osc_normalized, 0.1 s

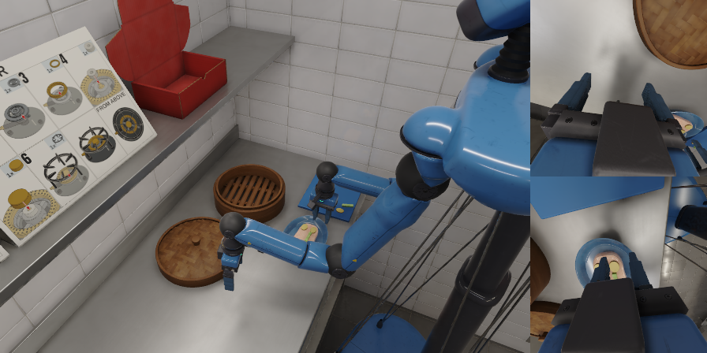R 435 21 74, 0 0 -100, -96 -26 0, 37. L 479 446 121, 4 2 -100, 50 -87 0, 94. Base. Camera -106 946 1155, 51 -57 -64, -75 -66 -1

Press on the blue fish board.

[-0.001, -0.151, 0.004, -0.004, 0.004, -0.007, 0.01, 0.000, 0.000, 0.000, 0.000, 0.000, 0.000, -1.00, 0.000, 0.000, 0.000]
